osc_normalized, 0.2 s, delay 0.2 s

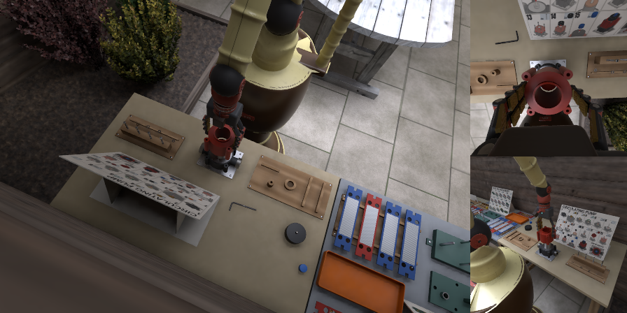R 424 -24 983, 0 0 -100, 0 -100 0, 92. Base. Camera 827 124 1756, -41 -9 -91, -39 92 8

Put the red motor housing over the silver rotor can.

[0.001, -0.001, -0.028, 0.000, 0.000, 0.000, -0.27, 0.000, 0.000, 0.000]
